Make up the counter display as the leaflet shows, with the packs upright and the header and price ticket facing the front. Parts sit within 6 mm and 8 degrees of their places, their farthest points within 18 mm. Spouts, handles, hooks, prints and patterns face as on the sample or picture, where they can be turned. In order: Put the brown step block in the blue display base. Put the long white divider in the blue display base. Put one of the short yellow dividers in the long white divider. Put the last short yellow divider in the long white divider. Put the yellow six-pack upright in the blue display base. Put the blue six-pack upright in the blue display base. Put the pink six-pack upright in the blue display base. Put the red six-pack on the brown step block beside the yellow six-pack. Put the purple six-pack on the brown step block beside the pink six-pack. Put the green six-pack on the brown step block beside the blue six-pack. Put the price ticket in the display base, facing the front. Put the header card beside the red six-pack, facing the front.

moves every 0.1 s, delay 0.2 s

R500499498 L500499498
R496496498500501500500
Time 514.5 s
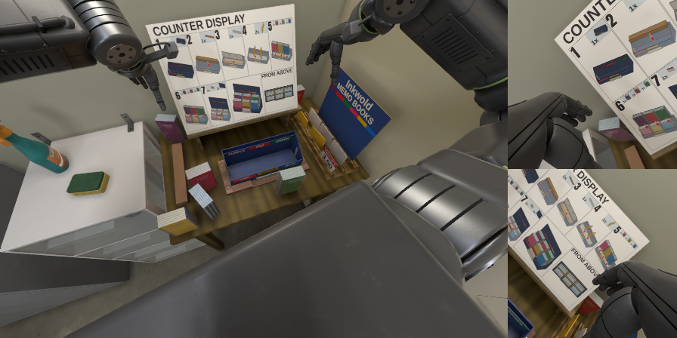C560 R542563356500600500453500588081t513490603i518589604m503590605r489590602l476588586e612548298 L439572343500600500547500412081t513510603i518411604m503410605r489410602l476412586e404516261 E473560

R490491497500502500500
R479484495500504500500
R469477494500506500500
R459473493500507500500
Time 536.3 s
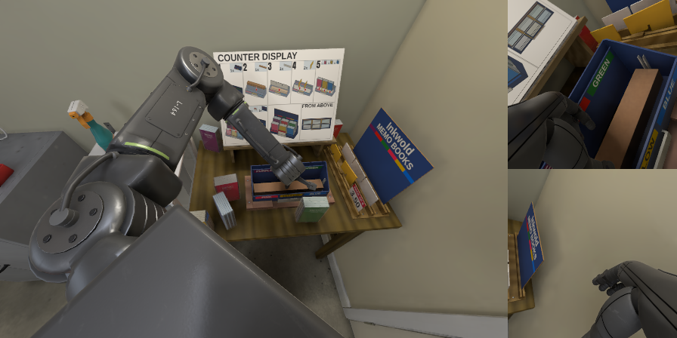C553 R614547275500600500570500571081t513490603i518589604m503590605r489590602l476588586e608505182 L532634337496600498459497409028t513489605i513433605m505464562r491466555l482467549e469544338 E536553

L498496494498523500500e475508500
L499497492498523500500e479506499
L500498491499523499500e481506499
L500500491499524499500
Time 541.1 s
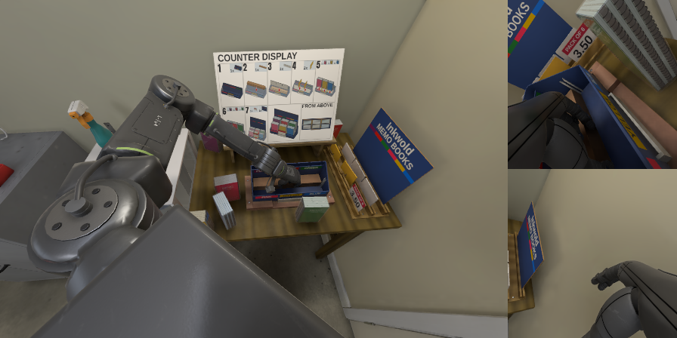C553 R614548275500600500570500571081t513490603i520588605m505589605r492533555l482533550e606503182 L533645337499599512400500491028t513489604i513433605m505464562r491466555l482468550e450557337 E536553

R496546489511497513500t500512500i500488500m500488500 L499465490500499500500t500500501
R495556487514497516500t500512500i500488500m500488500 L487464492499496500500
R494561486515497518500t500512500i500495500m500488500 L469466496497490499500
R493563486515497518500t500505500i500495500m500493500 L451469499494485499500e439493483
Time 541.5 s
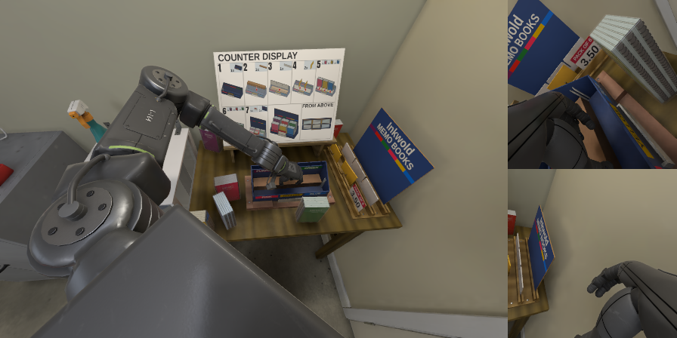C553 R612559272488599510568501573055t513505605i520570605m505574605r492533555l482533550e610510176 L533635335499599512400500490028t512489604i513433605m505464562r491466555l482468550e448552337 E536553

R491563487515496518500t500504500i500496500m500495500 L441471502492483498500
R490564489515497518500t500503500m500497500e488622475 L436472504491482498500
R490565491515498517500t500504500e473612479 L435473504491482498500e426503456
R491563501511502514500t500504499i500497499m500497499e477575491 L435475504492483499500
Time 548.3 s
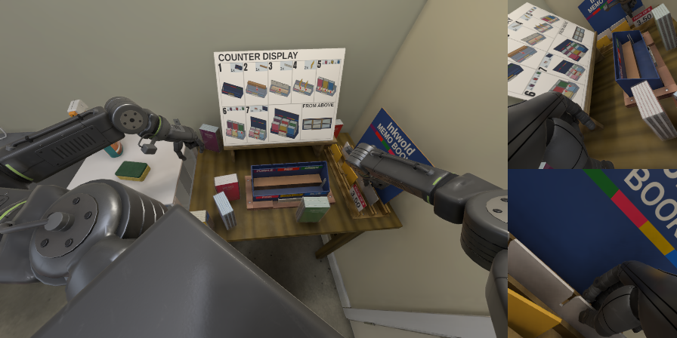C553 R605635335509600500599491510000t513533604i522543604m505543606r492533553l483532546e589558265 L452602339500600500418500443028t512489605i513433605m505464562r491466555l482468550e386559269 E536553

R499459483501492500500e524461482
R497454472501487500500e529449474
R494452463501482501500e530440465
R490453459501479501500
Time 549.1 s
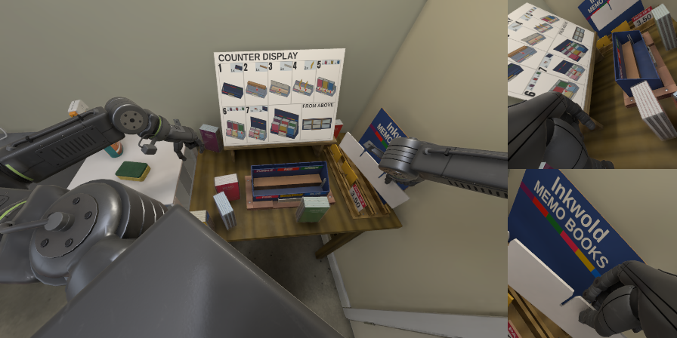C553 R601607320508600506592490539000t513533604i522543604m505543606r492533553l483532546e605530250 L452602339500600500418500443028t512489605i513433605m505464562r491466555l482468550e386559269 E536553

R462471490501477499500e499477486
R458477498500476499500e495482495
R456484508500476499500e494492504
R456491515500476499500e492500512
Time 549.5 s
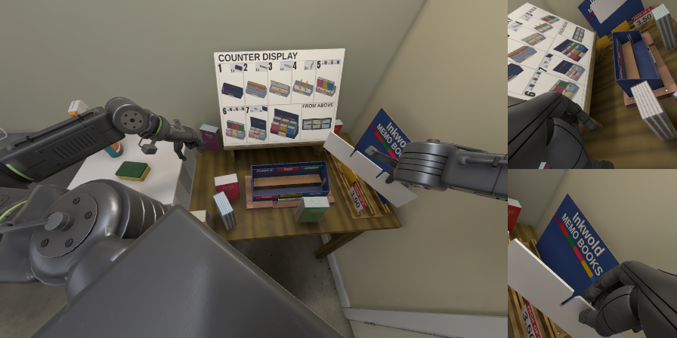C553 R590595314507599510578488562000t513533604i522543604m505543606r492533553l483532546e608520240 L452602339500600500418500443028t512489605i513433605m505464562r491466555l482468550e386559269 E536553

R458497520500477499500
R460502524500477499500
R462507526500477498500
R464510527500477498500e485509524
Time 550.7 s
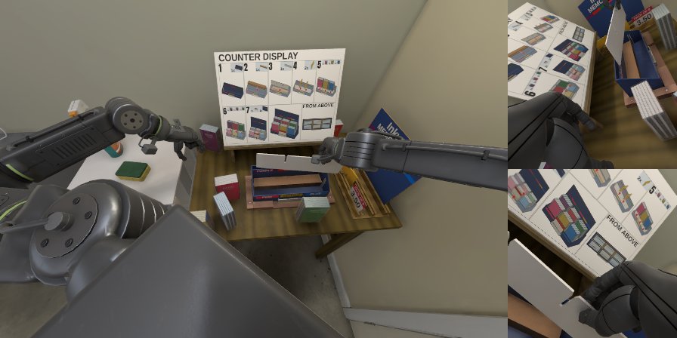C553 R554605337504599511505489599000t513533604i522543604m505543606r492533553l483532546e598531257 L452602339500600500418500443028t512489605i513433605m505464562r491466555l482468550e386559269 E536553

R499515501
hold
hold
hold
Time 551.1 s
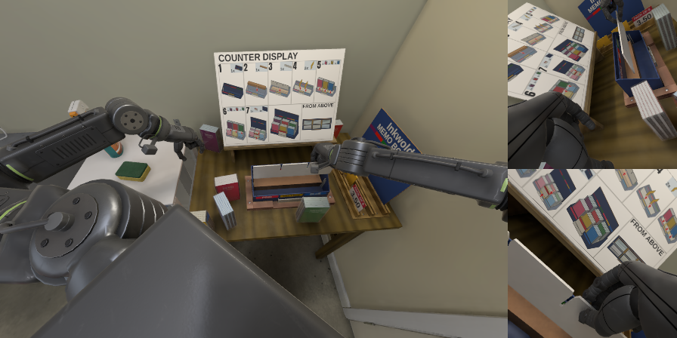C553 R552612339503599512490488599000t513533604i522543604m505543606r492533553l483532546e599541259 L452602339500600500418500443028t512489605i513433605m505464562r491466555l482468550e386559269 E536553

hold
R501503500498500499500
R501505501496500497500e494504506
R500505500e494504506
hold
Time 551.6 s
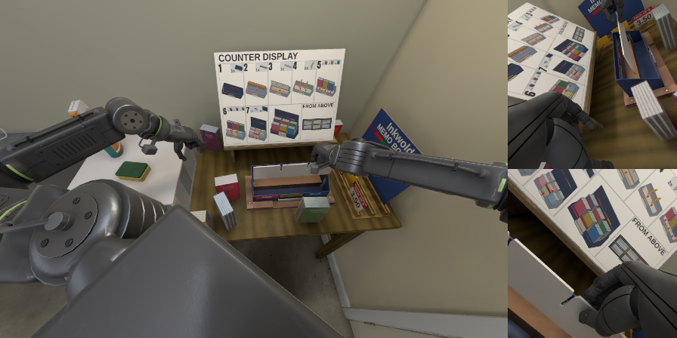C553 R552613339503599511490489599000t513533604i522543604m505543606r492533553l483532546e599541259 L452602339500600500418500443028t512489605i513433605m505464562r491466555l482468550e386559269 E536553

hold
hold
hold
R500503499500500500500
R500507499
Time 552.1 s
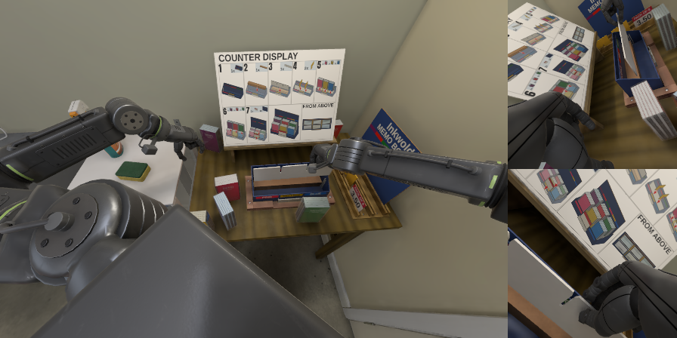C553 R552614340505599509490492599000t513533604i522543604m505543606r492533553l483532546e598542260 L452602339500600500418500443028t512489605i513433605m505464562r491466555l482468550e386559269 E536553

R498507499
R497505499
R498506498500500501500
R500509498
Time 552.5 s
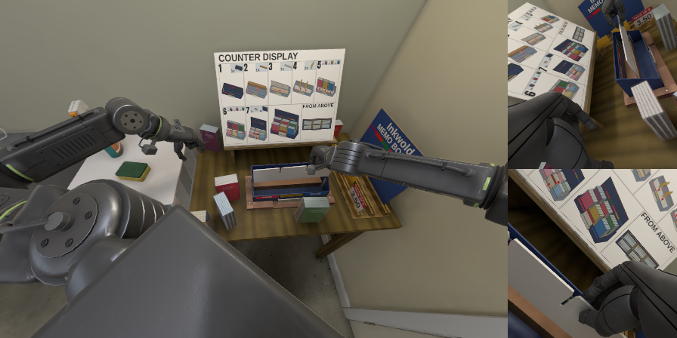C553 R551617340505599509490492599000t513533604i522543604m505543606r492533553l483532546e597543260 L452602339500600500418500443028t512489605i513433605m505464562r491466555l482468550e386559269 E536553

R502511498499500502500
R503512499500500503500
R503513499
R502514499
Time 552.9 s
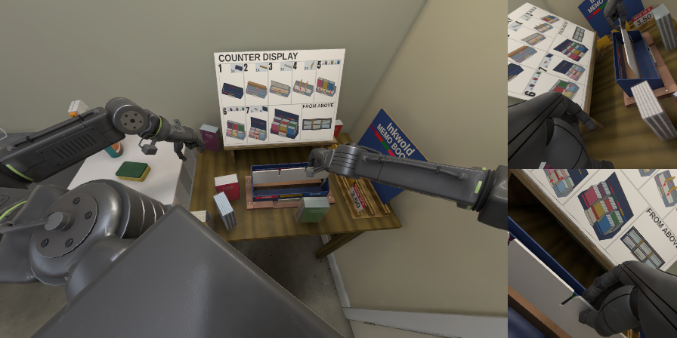C553 R551620340504600508490493599000t513533604i522543604m505543606r492533553l483532546e597546261 L452602339500600500418500443028t512489605i513433605m505464562r491466555l482468550e386559269 E536553

R501510499
hold
R500502498
R500500498
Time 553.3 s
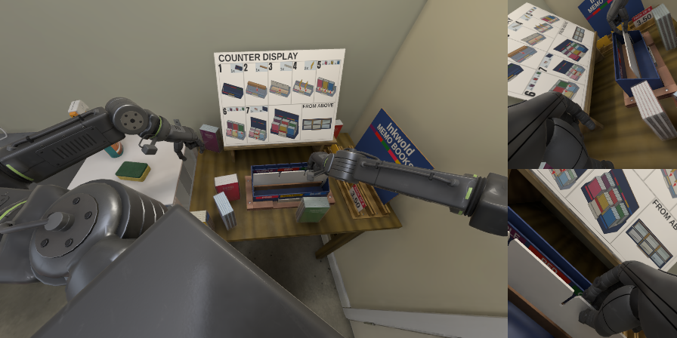C553 R552624340502600508490492599000t513533604i522543604m505543606r492533553l483532546e597550260 L452602339500600500418500443028t512489605i513433605m505464562r491466555l482468550e386559269 E536553

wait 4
R500498499
hold
hold
hold
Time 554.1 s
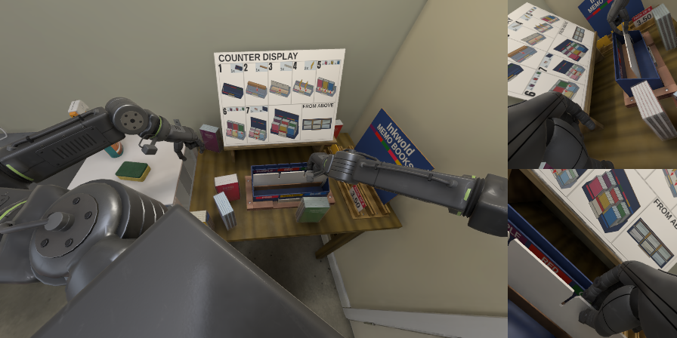C553 R552624340502600508490492599000t513533604i522543604m505543606r492533553l483532546e597550260 L452602339500600500418500443028t512489605i513433605m505464562r491466555l482468550e386559269 E536553

R500509499
R500518499
R500525498e495515503
R500525498e494516504
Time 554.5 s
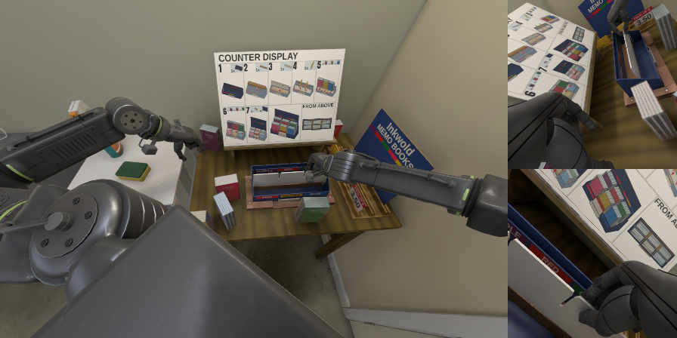C553 R552626340502600508490492599000t513533604i522543604m505543606r492533553l483532546e597550261 L452602339500600500418500443028t512489605i513433605m505464562r491466555l482468550e386559269 E536553

R500520498e495513503
R500513499500500500500e497511501
R501508499
R500507498
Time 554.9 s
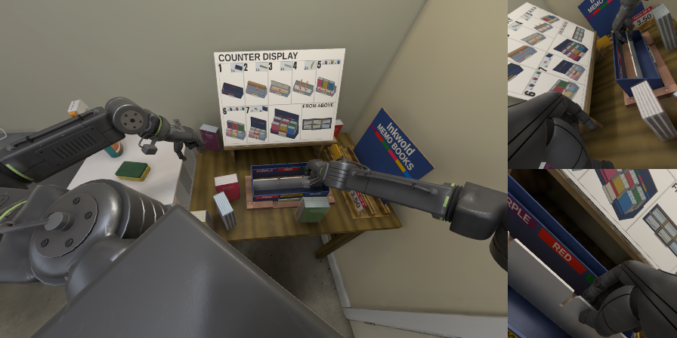C553 R552634340502600508490492599000t513533604i522543604m505543606r492533553l483532546e596556261 L452602339500600500418500443028t512489605i513433605m505464562r491466555l482468550e386559269 E536553

hold
hold
hold
hold
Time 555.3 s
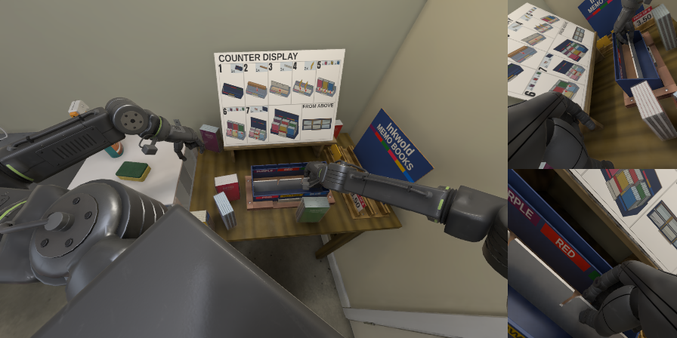C553 R552636340502600508490492599000t513533604i522543604m505543605r492533553l483532546e596558262 L452602339500600500418500443028t512489605i513433605m505464562r491466555l482468550e386559269 E536553

R500501499t502517493i497493497m499491495
Rt500499500i500499500m500499500
R501500499i500501500m500501500
R501499499t500499500i500502500m500502500
Rt500499500i500503500m500502500
R500498499t500498500i501503500m500503500
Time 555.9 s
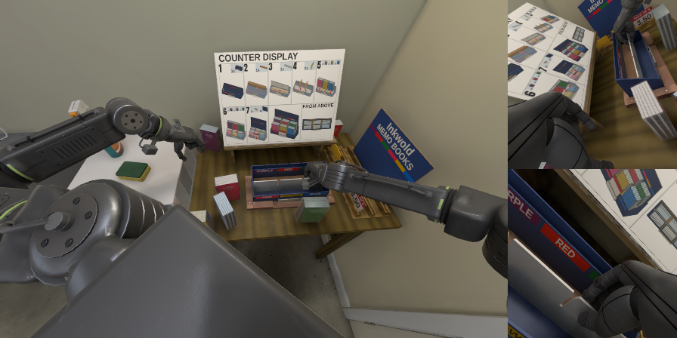C553 R552636340502600508490492599001t513531604i522544604m505544606r492533553l483532546e595558261 L452602339500600500418500443028t512489605i513433605m505464562r491466555l482468550e386559269 E536553

Rt500495499i500506500m500508499r500500501l500500501
Rt500496500i499505501m500507500r500500502
Rt499498500i498504501m500504500l500500501
Rm500501500l500500501
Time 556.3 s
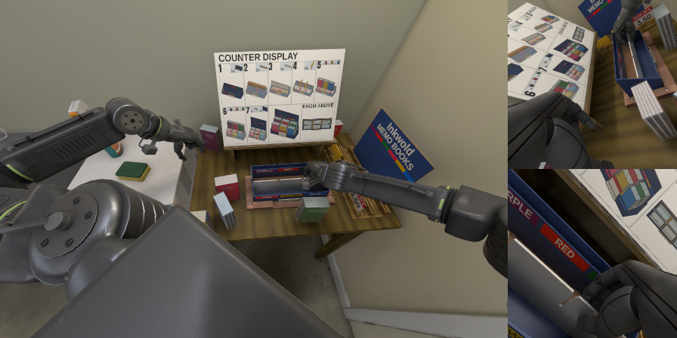C553 R552635340502600508490492599009t513528604i522549604m505550605r492533553l482532546e596558261 L452602339500600500418500443028t512489605i513433605m505464562r491466555l482468550e386559269 E536553

Rr500500501l500500501 Lt501501500i500499500m500500501
Rl500500501 Lt500505501i501493501m499499510
Rl500500501 Lt500513501i504486501m499488529
Lt500518499i506482499m499469539
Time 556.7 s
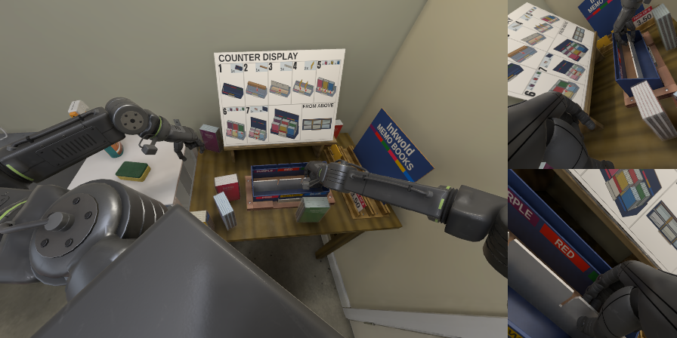C553 R552635340502600508490492599013t512527604i520551605m505552605r492533555l482532548e596558261 L452602339500600500418500443029t512489605i513432606m505464563r491466555l482468550e386559269 E536553

Rl501500501 Lt501516497i504488498m500452530
Li504493498m501459513
Li502497499m501476502
Rl500501501 Lm501491499
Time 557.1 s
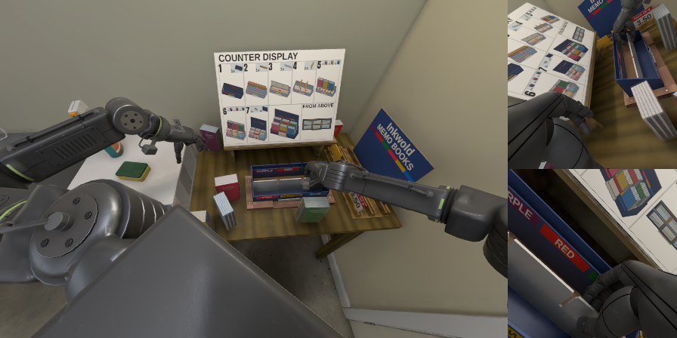C553 R552635340502600508490492599013t512527604i520551605m505552605r492533555l482532549e596558261 L452602339500600500418500443075t513508604i518413605m504426606r491466555l482468550e386559269 E536553

hold
hold
Lm500499500
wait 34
R500489498 L510497499t500491502i500506501m500504500
R500478497 L522495499500501500500t500485502i500512501m500510500
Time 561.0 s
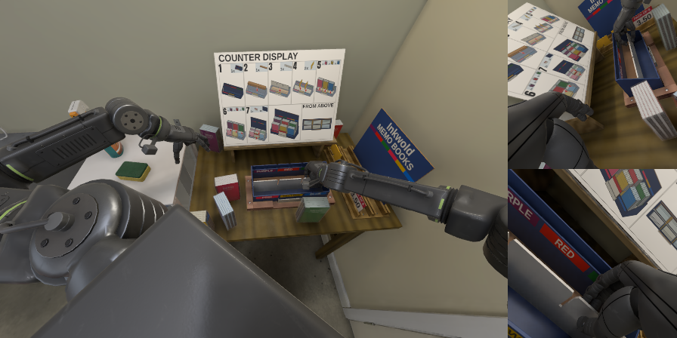C553 R552635340502600508490492599013t512527604i520551605m505552605r492533555l482533550e596558261 L452602339500600500418500443081t513511603i520411604m505410605r491466555l482468550e386559269 E536553

R504469493500502500500 L538494500500503499500t499484501i500514500m500512500
R509467485499504500500e512474489 L550495501500503499500t499488500i500511500m500512500e509493545
R518468471499509501500e522474480 L560498501499503498500t500490500i500511500m500512500e516494556
R526469458499513502500e531476468 L564500502499503498500t500493500i500511500m500512500
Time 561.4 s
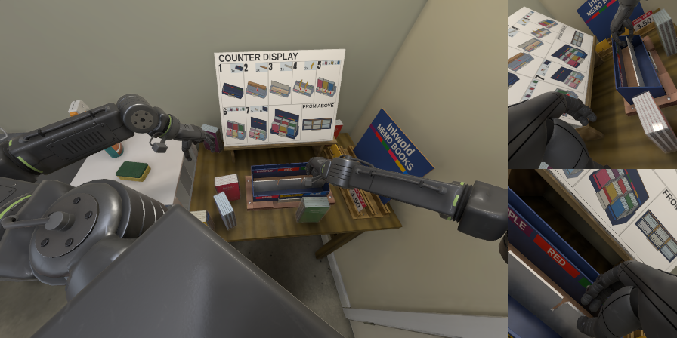C553 R552628339502600508491492599013t512527604i520551605m505552605r492533555l482533550e597554260 L460601339500600499417500444060t513495605i520425605m505421605r491466555l482468550e387557274 E536553

R532471449498515503500e535479459 L566502501499503498500t500492500i500505500m500511500
R534472446498515503500e532480457 L566503501499502498500t500496500i500504500m500505500
R535473445497514502500 L566505501498502498500t500497500m500504500
R535474446496512501500 L566506502498502497500t500497500i500504500
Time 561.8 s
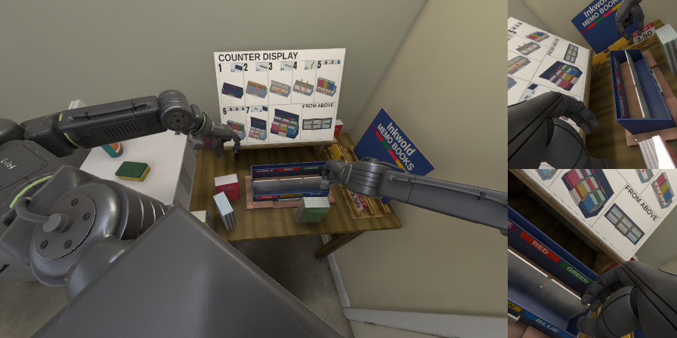C553 R561617325501600507506493600013t512527604i520551605m505552605r492533555l482533550e607545251 L482601341502600498415500447038t512486605i520435605m505435605r491466555l482468550e393554294 E536553

R536474448495510501500 L565508502498502497500t500499500i500501500
R535474451495508500500e518479449 L565509502499502498500
R529476459496506500500e514481453 L565510502500503498500
R521480468497505500500e509485463 L565510503500504498500
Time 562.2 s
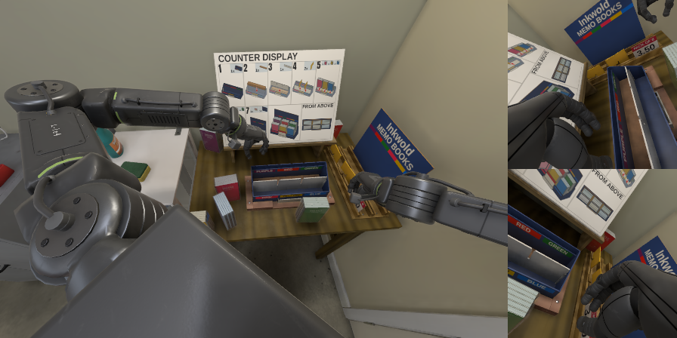C553 R574609308500600503520497598013t512527604i520551605m505552605r492533555l482533550e617539234 L504604342504600495414501449033t512483605i520438605m505438605r491466555l482468550e407548316 E536553

R512487481 L565511504501504498500
L565512504502505498500
R501498497 L564513504502505498500
L564514503503506498500e564503516
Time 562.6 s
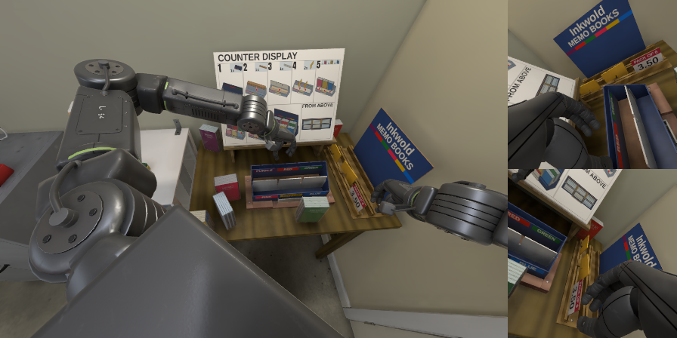C553 R581602298500600500525500597013t512527604i520551605m505552605r492533555l482533550e621534220 L527608344505600494412502453033t512484605i520438605m505438605r491466555l482468550e428546331 E536553

L564515503503507498500
L564515504504507498500
L564516504504507498500
L563517504504507499500
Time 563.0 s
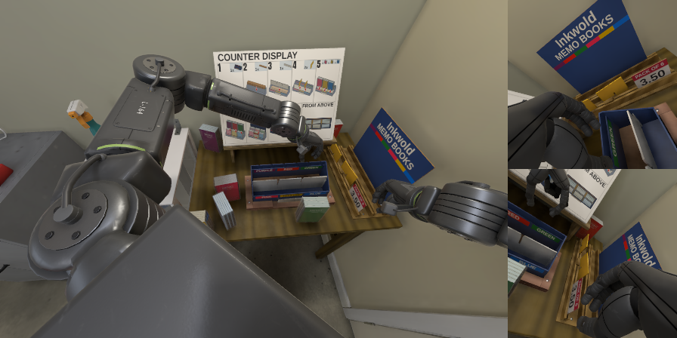C553 R581602298500600500525500597013t512527604i520551605m505552605r492533555l482533550e621533219 L549613346506600496408504460033t512484605i520438605m505438605r491466555l482468550e450546337 E536553

L562518505504507499500
L561519505504507499500e564515486
L560520505504506498500
L557519506503506498500
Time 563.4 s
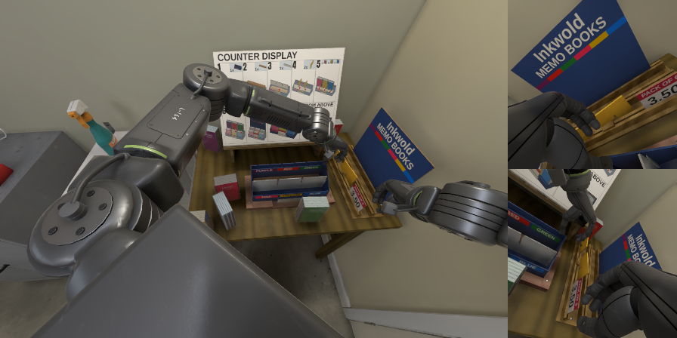C553 R581602298500600500525500597013t512527604i520551605m505552605r492533555l482533550e621533220 L571619348506600499405506468033t512484605i520438605m505438605r491466555l482468550e472551337 E536553

L546518505503504498500
L534515504502503498500
R499499499 L518509503
L507504502
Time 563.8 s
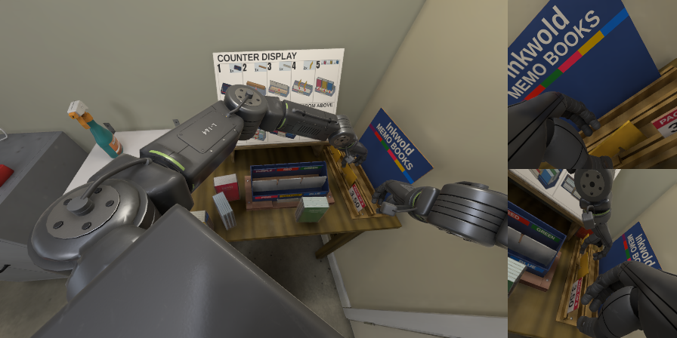C553 R580602297500600500525500597013t512527604i520551605m505552605r492533555l482533550e620533220 L589626350507600501403507475033t512484605i520438605m505438605r491466555l482468550e493558331 E536553

hold
hold
hold
hold
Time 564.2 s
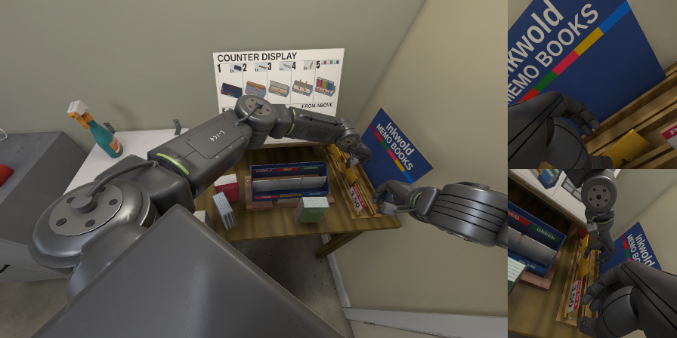C553 R581602297500600500525500597013t512527604i520551605m505552605r492533555l482533550e621533219 L593628351508600502403509476033t512484605i520438605m505438605r491466555l482468550e498562327 E536553

hold
hold
R498500500 L496499500
hold
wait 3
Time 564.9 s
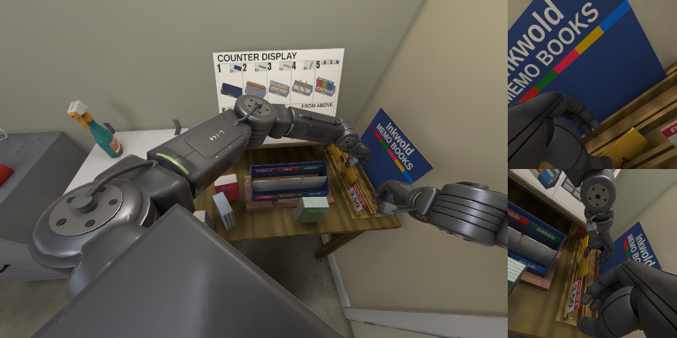C553 R580602298500600500525500597013t512527604i520551605m505552605r492533555l482533550e620533220 L593628351508600502403509476033t512484605i520438605m505438605r491466555l482468550e498562328 E536553

L499506498t500495500i500505500m500505500
L498514498500499500500
L498520498t500495500i500505500m500505500
L498520498t500495500i500506500m500505500
L498514499t500495500i500505500m500505500
